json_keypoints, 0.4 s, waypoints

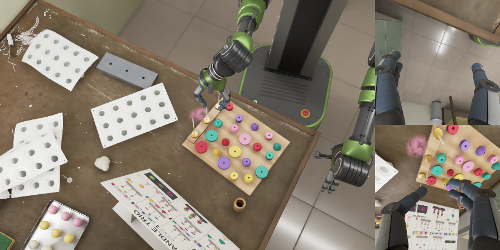R 535 -275 179, 26 7 -96, -13 99 4, 39, tips 0 -28 144, 12 28 146, -12 28 146. L 627 163 94, 0 0 -100, -100 0 0, 126, tips 0 75 145, 12 -74 147, -12 -74 147. Camera 1074 -136 1357, -35 -16 -92, -28 96 -6
{"right": {"points": [503.8, -283.4, 294.3, 539.2, -303.8, 177.6, 531.3, -245.2, 180.0], "thumb": [0.0, -27.9, 144.2], "index": [11.5, 28.4, 145.7], "middle": [-11.5, 28.4, 145.7]}, "left": {"points": [627.3, 163.2, 213.9, 554.0, 163.1, 94.0, 700.1, 163.5, 93.8], "thumb": [0.0, 75.2, 145.4], "index": [11.5, -74.1, 146.5], "middle": [-11.5, -74.1, 146.5]}}

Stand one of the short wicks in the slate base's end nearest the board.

{"right": {"points": [489.0, -309.5, 255.2, 530.0, -318.9, 140.0, 518.0, -269.8, 142.8], "thumb": [0.0, -21.3, 144.3], "index": [11.5, 22.5, 145.8], "middle": [-11.5, 22.5, 145.8]}, "left": {"points": [627.8, 163.1, 213.4, 554.6, 162.8, 93.4, 700.7, 163.5, 93.3]}}
